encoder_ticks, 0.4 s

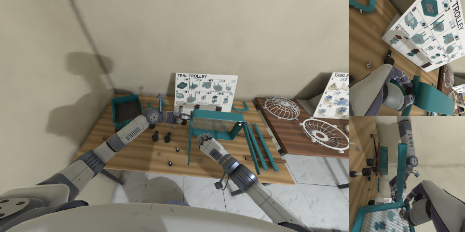R joints -17 41 -25 129 -1 -7 -23, 434 -111 164, 90 12 -43, 11 88 47, 7, tips 15 31 125, 15 62 125, 6 44 74, -10 40 66, -22 39 60. L joints 32 25 -45 93 64 -45 95, 570 -36 158, -4 -99 -12, -71 -6 70, 14, tips 16 -30 124, 24 -59 125, 7 -59 126, -10 -43 56, -22 -42 51. Torso joints 690. Base. Head 5 49. Camera 127 7 678, 65 5 -76, 8 -100 0
1853,2510,1759,3518,2034,1971,1782,7,15,31,125,15,62,125,6,44,74,-10,40,66,-22,39,60,2408,2328,1542,3101,2781,1533,3127,14,16,-30,124,24,-59,125,7,-59,126,-10,-43,56,-22,-42,51,690,0,0,2048,2101,2608

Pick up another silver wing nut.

1835,2447,1784,3547,2094,1863,1853,7,15,31,125,15,63,125,6,44,75,-10,40,66,-21,39,60,2408,2327,1541,3100,2780,1532,3127,0,16,-41,121,23,-55,124,6,-52,122,-10,-42,56,-21,-41,51,690,0,0,2048,2102,2608
